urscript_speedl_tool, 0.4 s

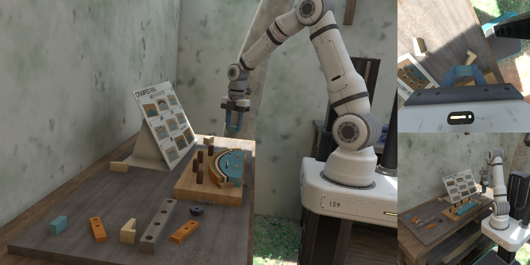R 166 321 1374, 0 100 0, 81 0 -58, 40. Base. Camera 457, 2 25 97, 100 -7 0

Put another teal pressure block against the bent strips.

speedl(in_tool([-0.207, 0.029, -0.012, 0.02, 0.00, -1.54]), a=5)
rq_move(185)
set_base([0.000, 0.000, 0.000])
